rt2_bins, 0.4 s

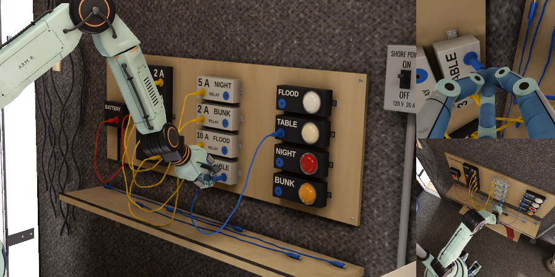R 627 48 156, 78 34 -52, -62 37 -69, 0, tips 0 -3 147, 6 4 148, -4 5 148. Base. Camera -320 -1475 583, 52 84 -18, 85 -52 2

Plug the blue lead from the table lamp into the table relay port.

0 132 128 128 128 128 128 125 128 128 128 128 128 128 128 128 128 128 128 128
